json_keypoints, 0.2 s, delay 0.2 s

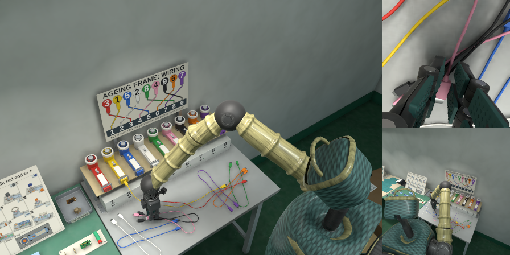R 724 152 42, 1 0 -100, -93 36 -1, 15. Camera -10 711 1464, 49 -54 -68, -73 -69 2
{"arm": {"points": [723.3, 152.2, 161.9, 740.8, 146.0, 42.0, 707.9, 158.7, 41.8]}}

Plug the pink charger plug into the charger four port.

{"arm": {"points": [717.5, 115.9, 207.7, 727.9, 114.3, 87.8, 708.0, 116.8, 87.7]}}
